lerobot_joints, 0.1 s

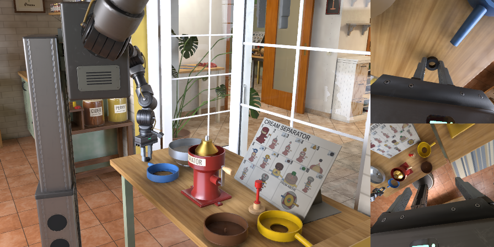R joints 152 30 -137 94 -81 49 135, 487 -344 670, 1 0 -100, 1 -100 0, 110. L joints 51 61 -120 101 -26 -28 62, 260 436 22, 0 0 -100, -84 -54 0, 29. Torso joints 915. Base. Camera 28 -1229 678, 24 93 -28, 97 -25 0
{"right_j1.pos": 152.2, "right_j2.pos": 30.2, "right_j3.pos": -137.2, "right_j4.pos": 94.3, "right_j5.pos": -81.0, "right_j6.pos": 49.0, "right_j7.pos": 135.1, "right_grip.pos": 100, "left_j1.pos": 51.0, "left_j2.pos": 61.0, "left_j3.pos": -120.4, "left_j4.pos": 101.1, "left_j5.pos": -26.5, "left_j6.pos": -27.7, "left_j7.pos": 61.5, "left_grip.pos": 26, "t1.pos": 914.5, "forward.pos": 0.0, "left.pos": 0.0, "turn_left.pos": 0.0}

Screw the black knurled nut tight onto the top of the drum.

{"right_j1.pos": 153.1, "right_j2.pos": 29.5, "right_j3.pos": -137.8, "right_j4.pos": 94.0, "right_j5.pos": -77.1, "right_j6.pos": 48.3, "right_j7.pos": 134.2, "right_grip.pos": 100, "left_j1.pos": 55.4, "left_j2.pos": 63.6, "left_j3.pos": -119.2, "left_j4.pos": 108.7, "left_j5.pos": -33.5, "left_j6.pos": -30.6, "left_j7.pos": 65.8, "left_grip.pos": 1, "t1.pos": 914.6, "forward.pos": 0.0, "left.pos": 0.0, "turn_left.pos": 0.0}
